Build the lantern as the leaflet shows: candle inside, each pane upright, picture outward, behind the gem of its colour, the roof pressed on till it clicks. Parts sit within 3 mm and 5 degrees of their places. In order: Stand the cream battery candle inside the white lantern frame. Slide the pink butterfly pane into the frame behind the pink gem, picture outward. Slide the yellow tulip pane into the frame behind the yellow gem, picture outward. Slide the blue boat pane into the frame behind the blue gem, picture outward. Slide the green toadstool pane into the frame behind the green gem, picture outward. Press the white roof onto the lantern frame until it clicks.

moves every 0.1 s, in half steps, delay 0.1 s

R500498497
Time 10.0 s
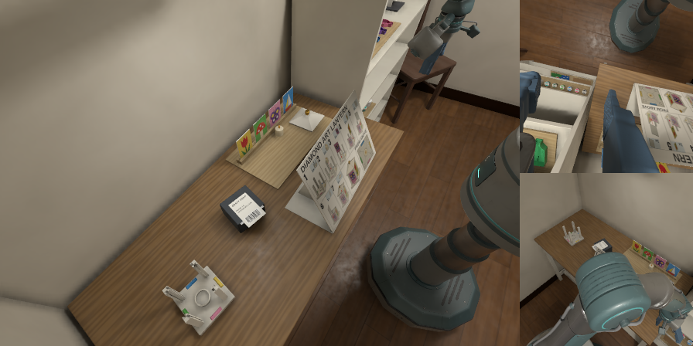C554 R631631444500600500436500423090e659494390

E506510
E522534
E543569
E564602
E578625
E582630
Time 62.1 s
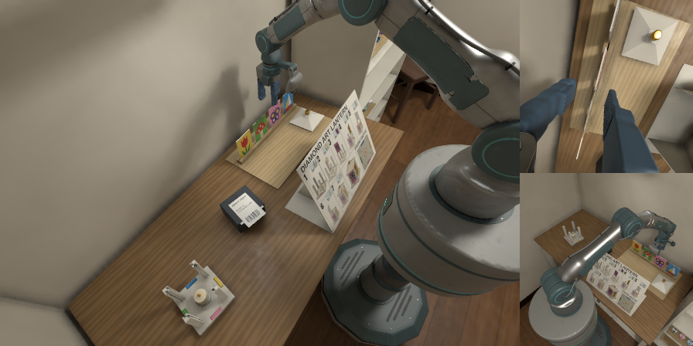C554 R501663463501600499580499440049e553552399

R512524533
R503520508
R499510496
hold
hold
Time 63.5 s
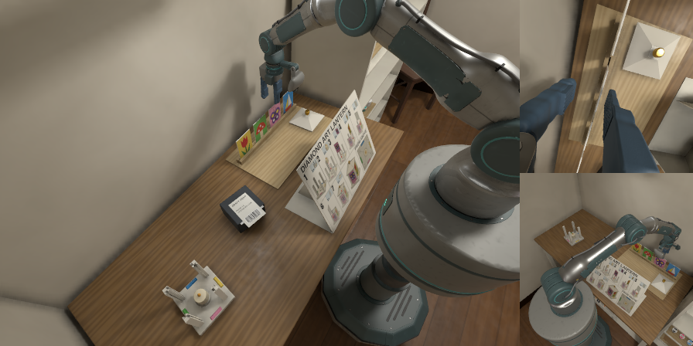C554 R502668467501600500580499440049e553557401

R500510497
R500522497500500503500
R499540498
R499548498
R497544500
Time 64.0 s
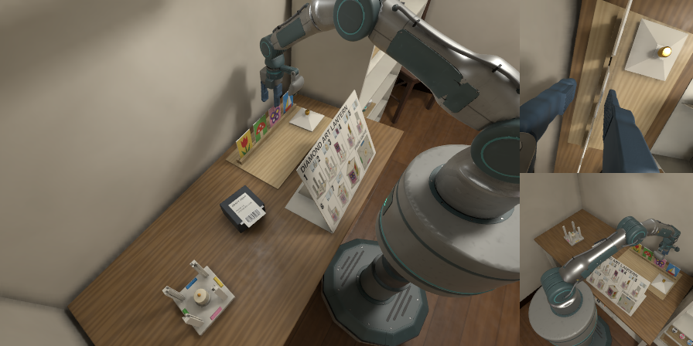C554 R502674467500600500580500440043e553560402

R496528501
R497512500
hold
hold
hold
R500496497500500500474
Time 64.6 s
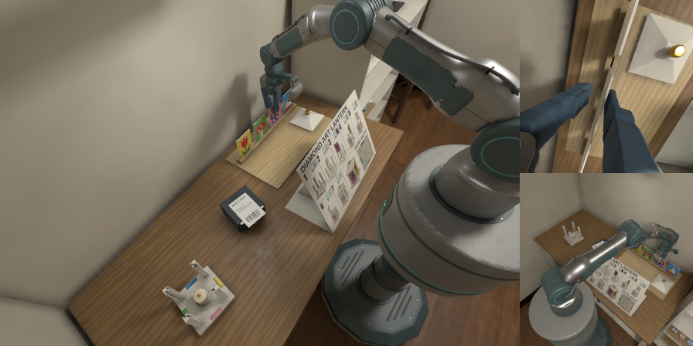C554 R501680468500600500580500440026e552565403

hold
hold
hold
hold
hold
R502494499
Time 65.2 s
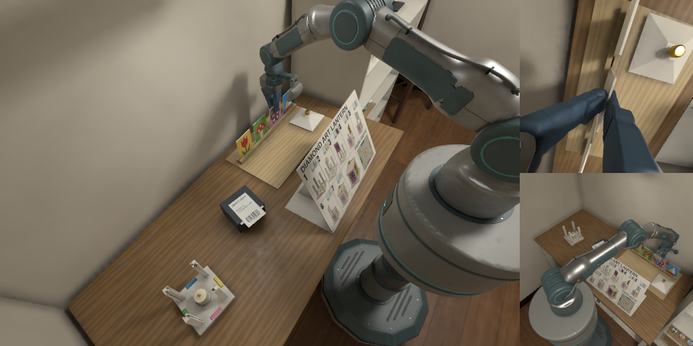C554 R501680468500600500580500440002e552566403

R502484499
R500468497
R502440496
R502414496
R500392497
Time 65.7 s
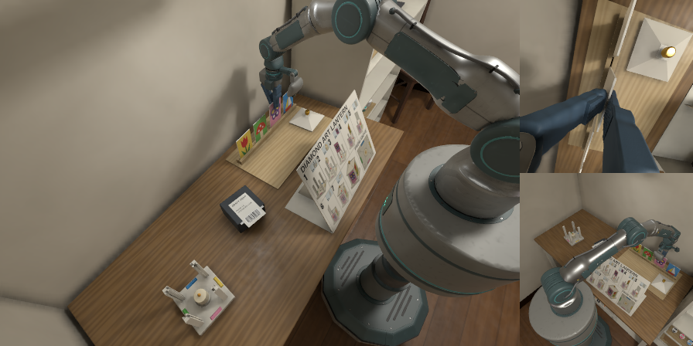C554 R501669468500600500580500440002e553558402

R500386493
R497386482
R493392468
R486408441
R478430417499502498500
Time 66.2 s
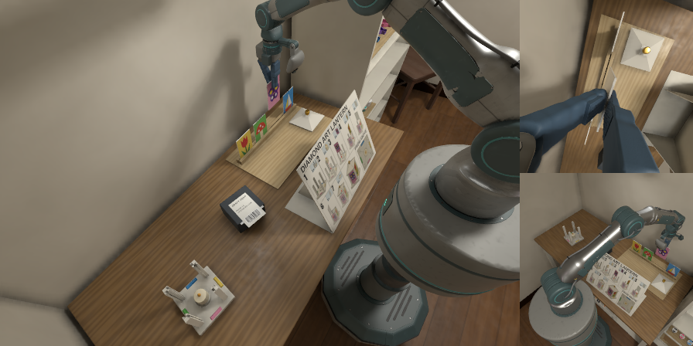C554 R500644464500600500580501440002e556544396

R473458398
R469480390500502500500
R468494386500502500500
R469496385
R470498386497502500500
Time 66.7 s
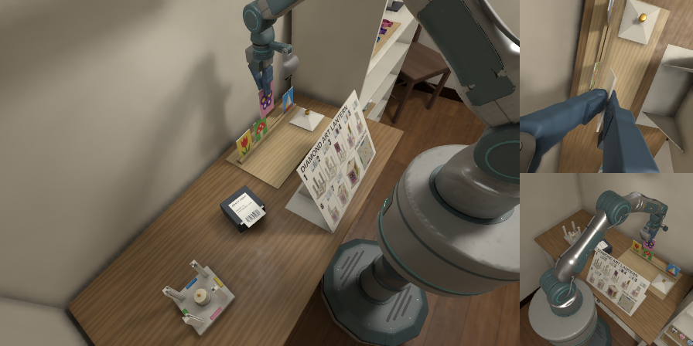C554 R492637438500600501579500439002e555529381

R471498388
R471498388498502501500
R472496387498502501500
R473496386
R471496387499502498500
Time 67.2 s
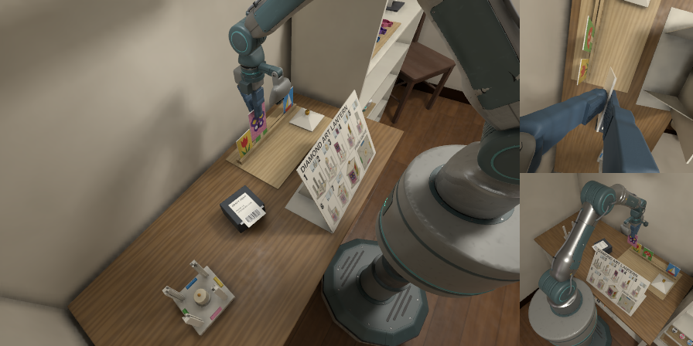C554 R484637409500600500578500437002e552521367

R471498387499502498500
R470498388
R471498389498502501500
R474498390
R473496390498502501500
